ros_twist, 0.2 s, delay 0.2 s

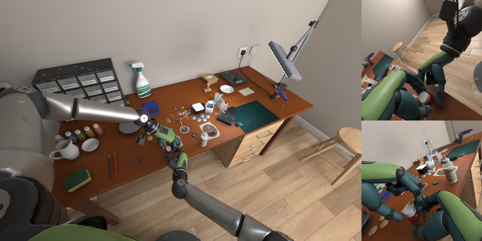R 456 246 37, 31 84 -46, 94 -34 0, 27, tips 15 22 126, 24 64 126, 7 64 126, -10 41 65, -21 40 59. L 455 257 80, -1 1 -100, -36 93 1, 32, tips 15 -23 125, 24 -70 125, 6 -70 125, -10 -40 66, -21 -40 58. Camera 122 33 702, 62 29 -73, 42 -91 0

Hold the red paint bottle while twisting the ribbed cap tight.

right_twist: {linear: {x: 0.000, y: 0.000, z: 0.000}, angular: {x: 0.00, y: 0.00, z: 0.00}}
right_gripper: {position: 0.012}
right_thumb: {thumb_x: 0.000, thumb_y: 0.000, thumb_z: 0.000}
right_index: {index_x: 0.000, index_y: 0.000, index_z: 0.000}
right_middle: {middle_x: 0.000, middle_y: 0.000, middle_z: 0.000}
right_ring: {ring_x: 0.000, ring_y: 0.000, ring_z: 0.000}
right_little: {little_x: 0.000, little_y: 0.000, little_z: 0.000}
left_twist: {linear: {x: -0.009, y: -0.004, z: -0.001}, angular: {x: 0.01, y: -0.01, z: 0.82}}
left_gripper: {position: 0.032}
left_thumb: {thumb_x: 0.000, thumb_y: 0.000, thumb_z: 0.000}
left_index: {index_x: 0.000, index_y: 0.000, index_z: 0.000}
left_middle: {middle_x: 0.000, middle_y: 0.000, middle_z: 0.000}
left_ring: {ring_x: 0.000, ring_y: 0.000, ring_z: 0.000}
left_little: {little_x: 0.000, little_y: 0.005, little_z: 0.000}
